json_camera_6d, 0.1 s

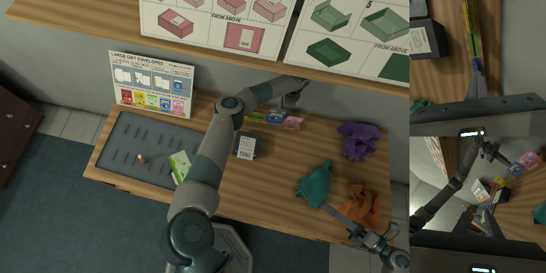R 441 256 838, -75 -58 32, 28 16 95, 40. L 367 -127 1129, -2 39 92, 17 -90 39, 0. Base. Camera 1131, 1 -36 -93
{"right": {"position": [0.441, 0.256, 0.838], "rotation": [0.600, -0.799, -0.040, 0.281, 0.163, 0.946], "gripper": 0.040}, "left": {"position": [0.367, -0.127, 1.129], "rotation": [-0.985, -0.166, 0.054, 0.174, -0.904, 0.392], "gripper": 0.000}, "base": [0.000, 0.000, 0.000]}

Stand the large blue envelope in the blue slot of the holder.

{"right": {"position": [0.440, 0.256, 0.837], "rotation": [0.599, -0.799, -0.040, 0.281, 0.163, 0.946], "gripper": 0.040}, "left": {"position": [0.366, -0.124, 1.135], "rotation": [-0.985, -0.167, 0.053, 0.174, -0.905, 0.387], "gripper": 0.000}, "base": [0.000, 0.000, 0.000]}
